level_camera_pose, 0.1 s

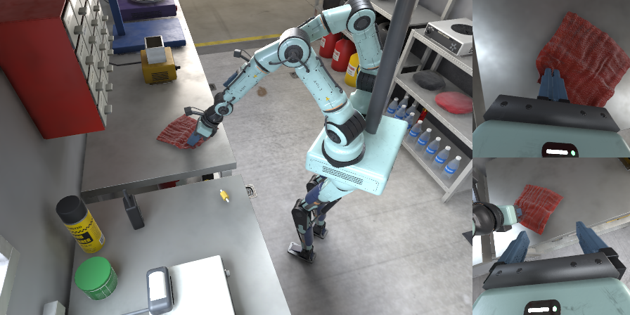R -32 698 1034, -73 68 -6, -8 0 100, 94. L -173 823 888, -58 82 4, 7 0 100, 3. Camera 844, 0 72 70, 100 0 0
R492675509427568494492500600094 L457706472442582504507500600003

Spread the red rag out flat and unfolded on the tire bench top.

R492675509427568494493500600094 L457701473442582504507500600000
